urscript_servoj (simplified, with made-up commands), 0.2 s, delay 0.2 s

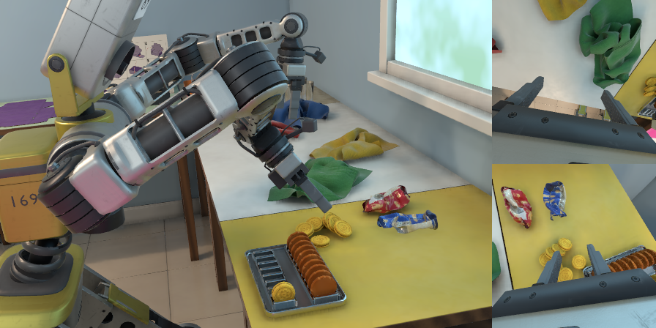R joints 121 7 -119 108 -101 81 103, 468 -56 80, 57 -31 -76, -16 -95 26, 49. L joints 115 44 -102 70 109 -109 29, 490 309 180, -14 0 -99, 4 -100 0, 110. Torso joints 238. Base. Camera 194 -941 514, 13 93 -35, 98 -17 -7
right: servoj([2.1103, 0.1285, -2.0850, 1.8830, -1.7713, 1.4132, 1.7928])
right: rq_move(141)
left: servoj([2.0056, 0.7687, -1.7722, 1.2256, 1.8962, -1.8985, 0.5087])
left: rq_move(0)
set_torso([0.238])
set_base([0.000, 0.000, 0.0000])

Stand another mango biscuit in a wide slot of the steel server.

right: servoj([2.0300, -0.0624, -2.1125, 1.6295, -1.7223, 1.6142, 2.2564])
left: servoj([2.0047, 0.7690, -1.7722, 1.2259, 1.8961, -1.8971, 0.5084])
set_base([0.000, 0.000, -0.0001])
